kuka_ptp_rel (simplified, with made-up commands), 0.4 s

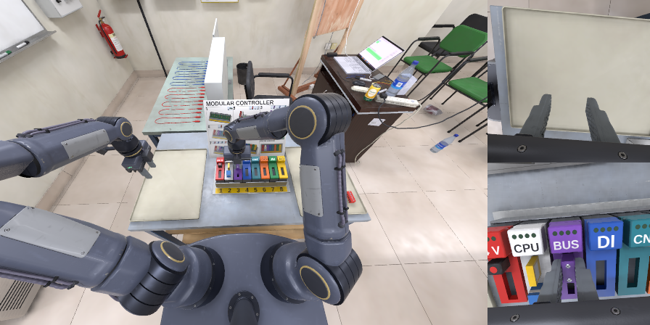R joints -30 51 -3 89 -20 51 42, 474 9 102, 0 0 -100, -1 -100 0, 15. L joints 47 19 37 103 -35 62 -84, 412 359 180, 0 0 -100, 100 0 0, 42. Torso joints 525. Base. Head -2 54. Camera 47 -1 729, 58 -2 -81, -4 -100 0

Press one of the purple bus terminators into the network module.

R: PTP_REL {A1 0.05, A2 -0.14, A3 0.05, A4 -0.29, A5 0.07, A6 0.43, A7 -0.17}
R: GRIP(29.7)
L: PTP_REL {A1 -0.05, A2 0.13, A3 -0.03, A4 -0.11, A5 -0.05, A6 0.05, A7 0.01}
